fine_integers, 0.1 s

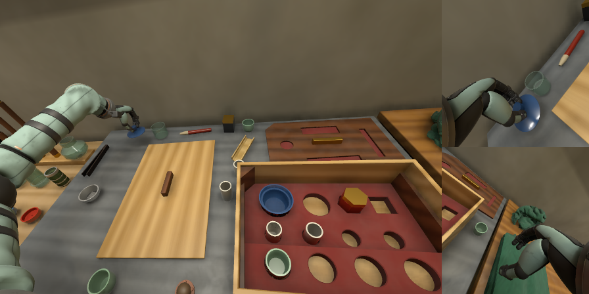R 520 -361 173, 0 -1 -100, 100 0 0, 46, tips 13 10 104, 18 69 105, 3 69 105. L 575 608 88, 1 0 -100, -97 -25 -1, 13, tips 13 -26 104, 18 -52 105, 4 -53 105. Base. Head 25 28. Camera 234 40 464, 62 38 -69, 41 -90 -13
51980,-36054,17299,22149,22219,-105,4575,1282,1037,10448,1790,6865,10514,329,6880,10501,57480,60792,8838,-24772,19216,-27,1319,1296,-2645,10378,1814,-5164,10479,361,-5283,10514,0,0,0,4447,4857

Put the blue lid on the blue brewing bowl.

52003,-36060,17282,22154,22223,-108,4580,1296,1014,10447,1788,6883,10515,331,6893,10501,56485,55132,10184,-24272,20059,-101,27,1387,-3753,10082,1687,-4466,10279,413,-4874,10389,7,-8,0,4439,4857
